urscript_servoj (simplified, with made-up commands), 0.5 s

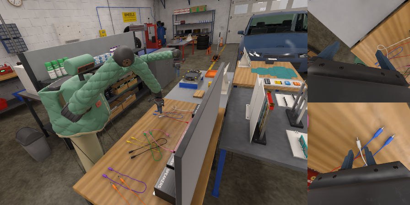R joints 132 1 -140 110 -49 40 40, 650 85 73, 0 0 -100, -49 87 0, 33. L joints 110 58 -98 85 -81 99 -143, 837 494 283, -1 0 -100, 18 -98 0, 110. Torso joints 624. Base. Camera 755 -1054 814, -12 86 -49, 99 8 -10
right: servoj([2.3020, 0.0177, -2.4518, 1.9282, -0.8600, 0.6950, 0.7049])
right: rq_move(178)
left: servoj([1.9113, 1.0093, -1.7127, 1.4844, -1.4076, 1.7308, -2.4877])
left: rq_move(0)
set_torso([0.624])
set_base([0.000, 0.000, 0.0000])

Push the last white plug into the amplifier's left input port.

right: servoj([2.1737, 0.0488, -2.4153, 1.9121, -1.0528, 0.7160, 0.8337])
left: servoj([1.9124, 1.0107, -1.7123, 1.4858, -1.4073, 1.7316, -2.4874])
set_base([0.000, 0.000, -0.0002])
